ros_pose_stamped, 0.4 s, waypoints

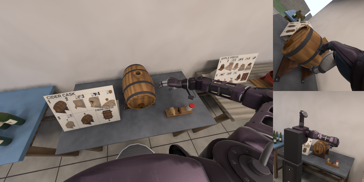R 469 -259 246, 36 37 -86, 28 84 47, 50, tips 13 8 104, 20 71 105, 5 71 105, -9 34 56, -18 33 50. Base. Camera 123 -15 734, 58 -9 -81, -15 -99 0
pose: {position: {x: 0.4694, y: -0.2587, z: 0.2459}, orientation: {x: 0.181, y: 0.947, z: 0.221, w: 0.148}}
gripper: {position: 0.0504}
thumb: {thumb_x: 0.0128, thumb_y: 0.0079, thumb_z: 0.1045}
index: {index_x: 0.0198, index_y: 0.0710, index_z: 0.1053}
middle: {middle_x: 0.0052, middle_y: 0.0708, middle_z: 0.1052}
ring: {ring_x: -0.0085, ring_y: 0.0338, ring_z: 0.0557}
little: {little_x: -0.0179, little_y: 0.0326, little_z: 0.0503}
base: {forward: 0.0000, left: 0.0000, turn_left: 0.000}

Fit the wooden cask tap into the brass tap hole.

pose: {position: {x: 0.3748, y: -0.3313, z: 0.1200}, orientation: {x: -0.013, y: 0.987, z: 0.160, w: -0.003}}
gripper: {position: 0.0507}
thumb: {thumb_x: 0.0129, thumb_y: 0.0076, thumb_z: 0.1045}
index: {index_x: 0.0197, index_y: 0.0701, index_z: 0.1050}
middle: {middle_x: 0.0052, middle_y: 0.0702, middle_z: 0.1053}
ring: {ring_x: -0.0085, ring_y: 0.0338, ring_z: 0.0558}
little: {little_x: -0.0172, little_y: 0.0326, little_z: 0.0503}
